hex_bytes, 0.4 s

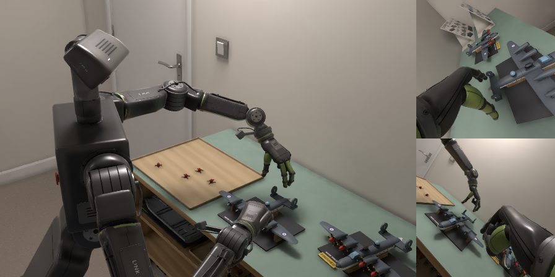R 143 810 1084, 29 76 58, 36 -65 67, 0, tips 21 44 80, 18 48 124, 6 44 74, -10 40 66, -22 38 59. L 241 855 1397, 4 100 -5, -71 6 70, 86, tips 14 5 124, 23 -95 127, 6 -98 125, -10 -41 66, -22 -39 60. Base. Camera 969, 0 45 89, 100 -1 0

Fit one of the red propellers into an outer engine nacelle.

800800800800800800FFF80080080080080080080080080080080080080080080082386D77D7FC7E582D6088047EC8027FE8AA8047FF8AF801800800800800800800800800800
